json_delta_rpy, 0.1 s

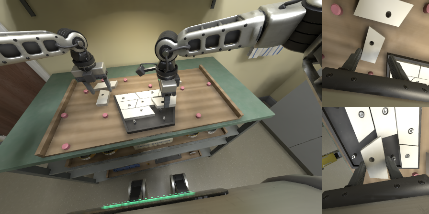R 416 -64 885, 0 0 -100, 100 3 0, 48. L 526 222 874, 0 0 -100, 10 -99 0, 66. Base. Head -7 51. Camera 115 -8 1215, 62 -8 -78, -12 -99 0

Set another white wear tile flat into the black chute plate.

{"right": {"position": {"x": -0.2, "y": 1.6, "z": -0.1}, "grip": 0.35}, "left": {"position": {"x": 0.0, "y": 1.5, "z": -1.2}, "rotation": {"roll": 0.3, "pitch": 0.0, "yaw": -0.7}}}
